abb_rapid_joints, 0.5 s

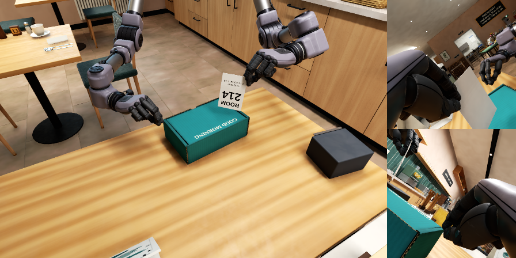R joints 40 10 52 94 -66 -85, 690 -127 103, 39 67 -63, 33 54 78, 0, tips 14 45 123, 21 55 126, 5 57 124, -12 41 61, -27 38 55. L joints 33 16 88 83 -75 -54, 630 157 204, 28 -61 -74, -32 67 -67, 0, tips 15 -43 124, 21 -54 125, 5 -50 125, -12 -41 60, -27 -39 54. Torso joints 438. Base. Camera 1263 12 567, -75 -4 -66, -1 100 -4
T_ROB_R: MoveAbsJ [40.1,9.8,52.5,94.0,-65.5,-85.0], vmax, fine, tool0;
T_ROB_R: g_MoveTo 0.0;
T_ROB_R: Set_thumb [14.4,45.3,123.3];
T_ROB_R: Set_index [21.1,54.8,125.6];
T_ROB_R: Set_middle [5.0,57.2,124.3];
T_ROB_R: Set_ring [-11.5,41.1,60.7];
T_ROB_R: Set_little [-27.3,38.3,54.9];
T_ROB_L: MoveAbsJ [32.7,15.7,87.7,82.8,-75.3,-54.2], vmax, fine, tool0;
T_ROB_L: g_MoveTo 0.0;
T_ROB_L: Set_thumb [14.9,-43.3,123.6];
T_ROB_L: Set_index [21.0,-53.9,125.1];
T_ROB_L: Set_middle [5.0,-50.2,125.3];
T_ROB_L: Set_ring [-11.5,-41.4,60.0];
T_ROB_L: Set_little [-27.4,-38.8,54.3];
Set_torso [437.6];
Set_base [0.0,0.0,0.0];

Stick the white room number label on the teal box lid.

T_ROB_R: MoveAbsJ [31.7,7.9,59.7,89.8,-61.1,-85.2], vmax, fine, tool0;
T_ROB_R: Set_thumb [15.4,47.2,123.3];
T_ROB_R: Set_index [21.1,51.2,124.5];
T_ROB_R: Set_middle [5.0,57.2,125.0];
T_ROB_R: Set_ring [-11.6,41.0,59.9];
T_ROB_R: Set_little [-27.5,38.2,54.9];
T_ROB_L: MoveAbsJ [32.5,15.7,87.8,82.8,-75.3,-54.1], vmax, fine, tool0;
T_ROB_L: Set_thumb [14.9,-46.1,122.6];
T_ROB_L: Set_index [21.0,-50.9,124.1];
T_ROB_L: Set_middle [5.0,-48.4,124.7];
T_ROB_L: Set_ring [-11.5,-41.6,59.5];
T_ROB_L: Set_little [-27.1,-38.6,53.6];
